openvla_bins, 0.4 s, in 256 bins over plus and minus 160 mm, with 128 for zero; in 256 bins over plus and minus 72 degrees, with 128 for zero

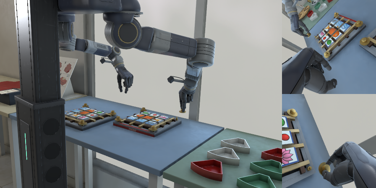R 216 76 1499, -2 97 23, -7 -23 97, 4, tips 15 34 124, 16 61 125, 7 44 65, -10 41 57, -22 40 52. L -101 -21 1685, -2 97 23, -68 -18 71, 13, tips 15 -27 125, 15 -67 125, 6 -44 74, -10 -40 66, -21 -39 59. Base. Camera 491, 2 -97 -23

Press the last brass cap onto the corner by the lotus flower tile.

107 142 126 129 115 125 0 128 128 128 128 128 128 128 129 127 128 129 127 128 129 127 128 128 128 128 128 128 35 128 128 128 128 128 128 128 128 128 128 128 128 128 128 128 128 128 128
